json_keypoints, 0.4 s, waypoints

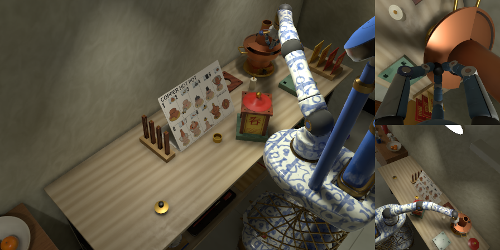R 589 -447 231, 22 -15 -96, 45 -86 24, 17, tips 0 -15 145, 15 10 145, -13 9 146. Base. Camera -229 1053 1339, 48 -48 -73, -71 -70 0
{"arm": {"points": [562.9, -428.6, 346.3, 581.0, -430.9, 226.3, 597.4, -462.5, 234.9], "thumb": [0.0, -15.5, 145.1], "index": [14.7, 9.7, 145.5], "middle": [-12.9, 9.2, 145.5]}, "base": [0.0, 0.0, 0.000]}

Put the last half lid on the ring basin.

{"arm": {"points": [568.0, -432.6, 328.0, 590.6, -437.4, 209.0, 605.3, -467.1, 218.0], "thumb": [1.0, 8.2, 131.1], "index": [-16.4, -6.7, 123.3], "middle": [17.8, -7.4, 121.5]}}
